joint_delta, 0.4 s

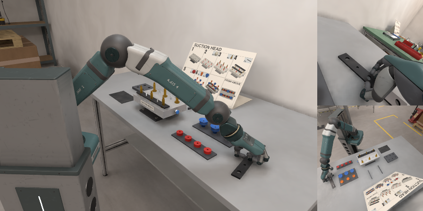R joints 97 37 89 13 26, 3 -672 -4, 25 -14 -96, -47 -88 0, 15, tips 18 24 106, 17 66 108, 6 43 73. Torso joints 480. Base. Camera -639 -385 511, 90 4 -43, 4 -100 -1

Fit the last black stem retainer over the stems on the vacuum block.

R503518458545392485t500515494i503485493m500500495 B500500500
